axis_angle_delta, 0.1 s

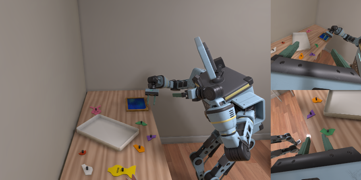R 465 -317 161, 26 63 -73, 92 -39 -1, 40. L 455 160 474, 33 -87 -38, -94 -34 -5, 110. Base. Camera 997 1130 980, -24 -88 -41, -97 26 1

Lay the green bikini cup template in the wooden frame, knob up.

right position: 2.9 0.7 -4.2; rotation: -0.59 0.15 0.79 7.6
left position: 0.0 0.0 0.0; rotation: -0.68 0.30 -0.67 0.1
base: 0.0 0.0 0.0
